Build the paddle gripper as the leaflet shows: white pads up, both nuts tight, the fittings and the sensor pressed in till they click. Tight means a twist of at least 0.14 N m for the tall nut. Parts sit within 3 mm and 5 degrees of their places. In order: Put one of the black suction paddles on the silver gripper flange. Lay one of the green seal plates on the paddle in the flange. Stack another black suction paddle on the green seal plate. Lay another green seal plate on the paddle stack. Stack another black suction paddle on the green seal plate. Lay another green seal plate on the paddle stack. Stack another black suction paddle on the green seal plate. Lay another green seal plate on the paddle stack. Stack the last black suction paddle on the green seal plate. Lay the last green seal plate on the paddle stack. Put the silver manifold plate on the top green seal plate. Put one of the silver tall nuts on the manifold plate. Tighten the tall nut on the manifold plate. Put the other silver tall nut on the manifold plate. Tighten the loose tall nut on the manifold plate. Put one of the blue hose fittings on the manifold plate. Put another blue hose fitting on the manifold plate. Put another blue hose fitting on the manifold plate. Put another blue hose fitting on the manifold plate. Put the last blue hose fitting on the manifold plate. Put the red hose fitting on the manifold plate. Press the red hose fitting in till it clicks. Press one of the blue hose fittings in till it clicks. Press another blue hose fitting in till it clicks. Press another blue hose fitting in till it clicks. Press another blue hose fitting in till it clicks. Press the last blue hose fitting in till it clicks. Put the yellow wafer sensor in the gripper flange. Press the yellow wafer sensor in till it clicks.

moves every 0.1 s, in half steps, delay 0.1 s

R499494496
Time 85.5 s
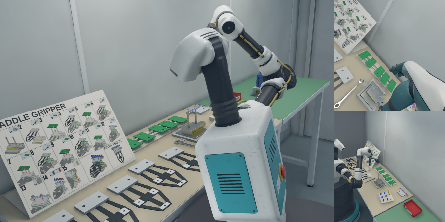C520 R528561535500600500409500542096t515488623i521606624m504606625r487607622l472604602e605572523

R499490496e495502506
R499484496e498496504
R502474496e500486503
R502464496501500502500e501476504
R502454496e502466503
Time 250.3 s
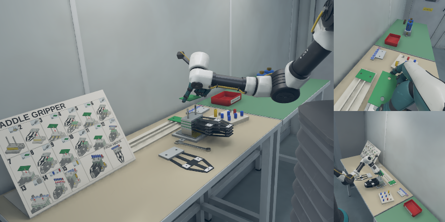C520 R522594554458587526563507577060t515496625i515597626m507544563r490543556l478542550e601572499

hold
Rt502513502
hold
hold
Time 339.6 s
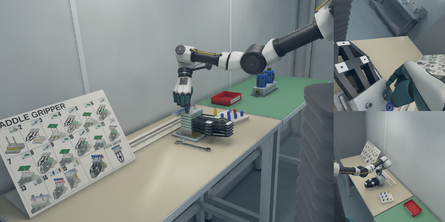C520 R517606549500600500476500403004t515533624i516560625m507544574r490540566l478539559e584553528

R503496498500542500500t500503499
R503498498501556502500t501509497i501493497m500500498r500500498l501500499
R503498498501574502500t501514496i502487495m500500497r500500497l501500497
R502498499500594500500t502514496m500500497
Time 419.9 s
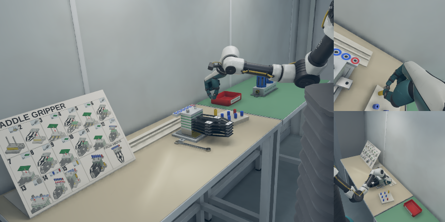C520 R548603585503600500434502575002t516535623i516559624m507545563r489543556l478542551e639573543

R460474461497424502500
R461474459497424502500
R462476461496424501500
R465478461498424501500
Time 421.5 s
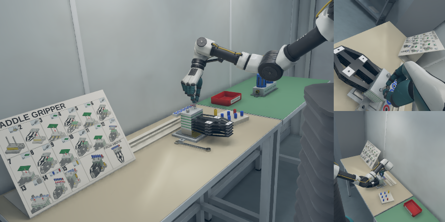C520 R527599560501600500443500418002t516535623i516559624m507545563r489543556l478542551e604562540

hold
hold
hold
R500498497
R500502497
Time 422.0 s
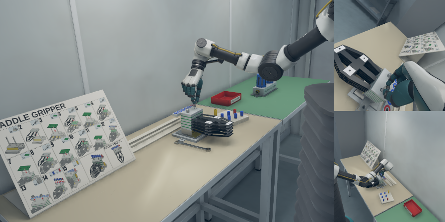C520 R527600560500600500443500418002t516535623i516559624m507545563r489543556l478542551e604562540

R500506497
R500506497
R503508498
R503506498
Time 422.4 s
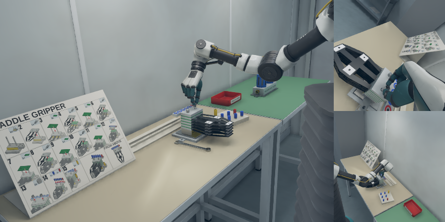C520 R526602560500600500443500418002t516535623i516559624m507545563r489543556l478542551e604562539

R503508498
R500506497
R502508496
R502506496
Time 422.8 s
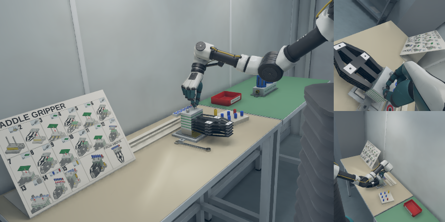C520 R527604560500600500443500418002t516535623i516559624m507545563r489543556l478542551e604563539

R502506496
hold
hold
R502498499500522500500
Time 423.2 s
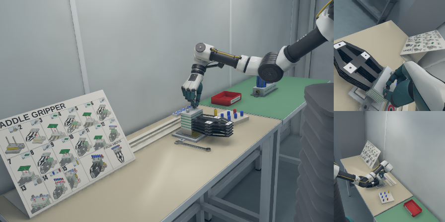C520 R527605560500600500443500418002t516535623i516559624m507545563r489543556l478542551e603563538

R502498499502548499500
R503498498502580499500
R503498498500600500500t500509497
R503500498501610502500
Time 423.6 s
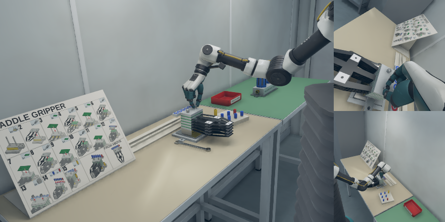C520 R527605560501600500418501443002t516535623i516558624m507545563r489543556l478542551e611567539

R503500498501612502500
R500500497501614502500
R500500497500616500500
R502498499500618500500
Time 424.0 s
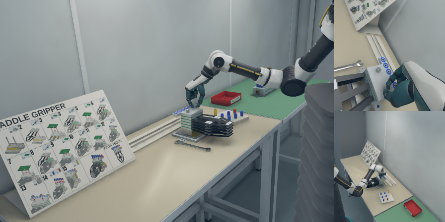C520 R527605560500600500401500515002t515535623i516559624m507545563r489543556l478542551e622577533

R502500499502618499500
R502500499502620499500
R502498499503618498500
R502498499503618498500
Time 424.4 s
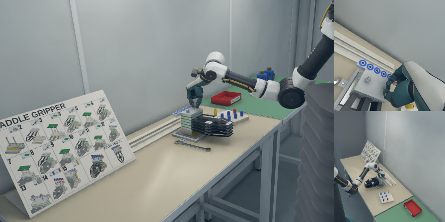C520 R527605560500600499441501580002t515535623i516558624m507545563r489543556l478542551e614584516

R502500499503618498500
R503500498502620499500
R503498498502616499500
R503498498502584499500
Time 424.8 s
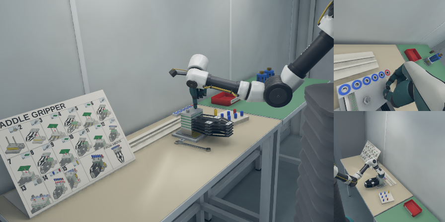C520 R527605560499600499515501599002t515535623i516558624m507545563r489543556l478542551e597578505

R503498498502540499500
R503498498502510499500
hold
hold
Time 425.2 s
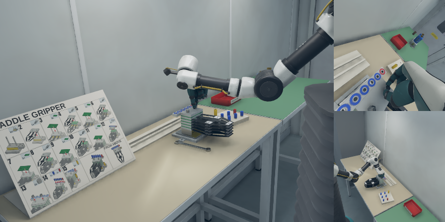C520 R527605560500600500541500591002t515535623i516558624m507545563r489543556l478542551e589572505

R503498498500486500500t502506499i501495499
R503498498500472500500t500501500i500499500
R503498498500460500500t500498500i500502500
R503498498500450500500
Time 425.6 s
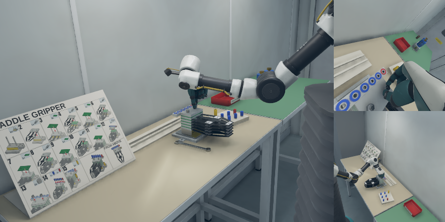C520 R527605560500600500531500595003t515534623i516559625m507545563r489543556l478542551e591574505

R502498499498422501500
R502496499498394501500
R502496499500374500500
R502494499501370502500
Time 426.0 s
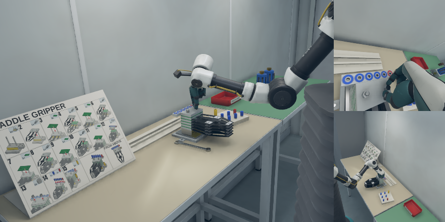C520 R527606560501600499474501597006t515532623i516561624m507545563r489543556l478542551e602581506

R500494497501372502500
R500494497500376503500m500500501r500500501
R499494496498380501500t500499500i500501500m500500502r500499502l500499501
R500494497498380501500
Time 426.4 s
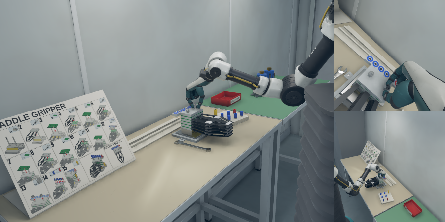C520 R527606560501600501411501545005t515533623i516561624m507545563r489543556l478542551e618583521

R500494497497382502500m500500502r500500502l500500501
R500494497497386502500r500499502l501500501
R500492497497390502500m500499501l501500501
R500492497498390501500m500499502l500500501
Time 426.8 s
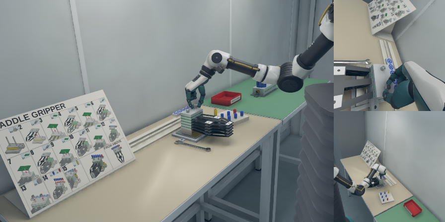C520 R527606560501600501405501470007t515532623i516562624m507545566r490542559l478541552e621574537

R499492498497390500500t500499501m500500502r500500501l500500502
R499494498497400500500m500500502r500500501
R499494496498416501500i499499500
R502494496500428500500t500499500i499500500m500500502r500500502l501499502
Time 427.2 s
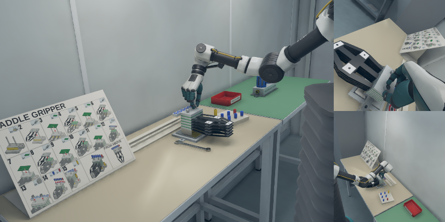C520 R527606560501600500446500416007t515531624i516562624m507544568r490542560l478541554e604564538

R505494496500436500500i499501501l501499502
R504494495500458500500m499499503r500498503l501499503
R504494495500480500500t501499500i500501500m499499504r500499503l501499503
Ri500501500r500499503
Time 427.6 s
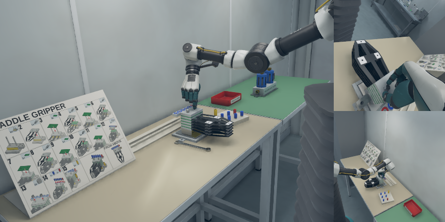C520 R526605560500600499480499402008t514530624i515564626m506544570r490541563l479539557e589552535

Rl500500502
Rm500500502r500500502
Rt500504500i501495500
R499498496501504502500i500495500
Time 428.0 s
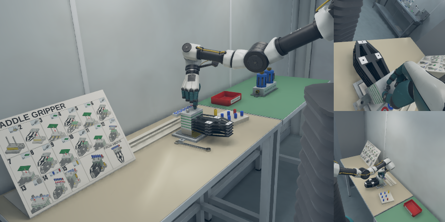C520 R527605560500600500480500402009t515530624i515565625m506543574r490540566l478539559e588552535

R499498496501510502500i500495500
R502498496500516500500t499503501i500495500
R505496496500522500500t500498500i501495500
R503496498500530500500t500499500i501497500
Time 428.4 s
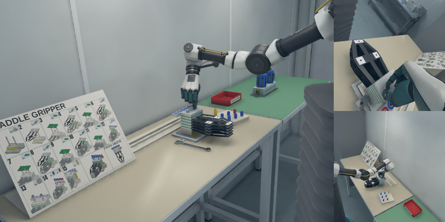C520 R526605560500600500473500404003t515533625i516559626m506543574r490540566l478539559e590554535

R504498499502540499500t501506498i501494498m500500499r500500499
R504496499500554500500t501511497i502489496m500500497r500500497l501500497
R504498499500570500500t501514496i502486494
R504496499500588500500i502486494m500500497r500500497
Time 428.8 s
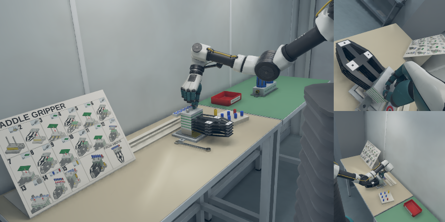C520 R526605560500600500446500416001t515534624i516557626m506543572r490540564l479539558e600561538

R503496498500602500500t502513496i502485494m500500497r500500497l501500498
R503496498501608502500m500500497l501500498
R503496498501610502500m500500497r500500497l500500498
R502496496501614502500t503512496m500500497l500500498
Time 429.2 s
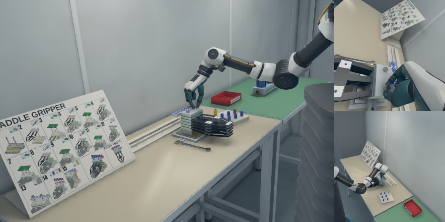C520 R526605560501600500405501468001t514535624i516558625m506543569r490540561l479539555e618571539

R502496496501616502500m500500497r500501497l500500498
R502496496503618500500
R502496496502620499500m500500497r500501498l500501498
R502496496502622499500
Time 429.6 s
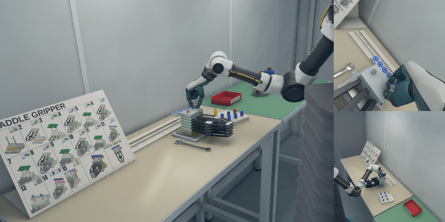C520 R527605560500600499410500543001t514535624i516558625m506544566r490541558l479539553e621581527

R502496496502624499500
R502496496502624499500i503485495m500501498r500501499l500501499
R500496497502624499500
R500496497502624496500
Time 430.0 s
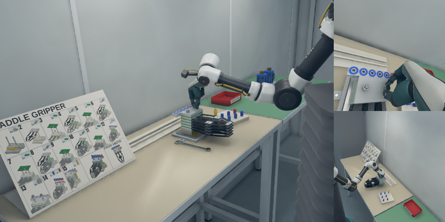C520 R527606560499600499470501595001t514535624i517558626m506544563r490542557l478541551e608583509

R499496496502624496500t503513496r499501499l500501500
R501496494502592496500
R501496494502548499500
hold
